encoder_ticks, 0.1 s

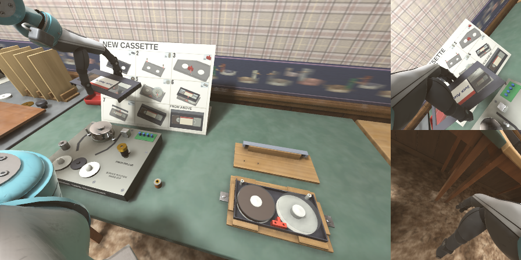R joints -34 39 30 144 40 -72 17, 300 -366 603, -28 0 -96, 96 0 -28, 96, tips 15 -12 123, 21 106 124, 4 106 125. L joints 94 131 -51 122 103 -65 16, 367 538 946, 8 3 -100, -95 -29 -8, 83, tips 15 2 125, 21 -95 126, 4 -96 125. Torso joints 83. Base. Head 44 41. Camera 240 59 1137, 54 52 -66, 70 -72 0
1667,2491,2384,3684,2506,1225,2241,96,15,-12,123,21,106,124,4,106,125,3119,3541,1471,3439,3218,1311,2233,83,15,2,125,21,-95,126,4,-96,125,83,0,0,2048,2552,2519

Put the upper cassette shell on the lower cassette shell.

1667,2491,2383,3682,2505,1226,2241,96,15,-12,123,21,106,124,4,106,125,3135,3465,1479,3492,3245,1309,2175,68,15,-6,126,21,-91,126,4,-93,125,84,0,0,2048,2551,2519
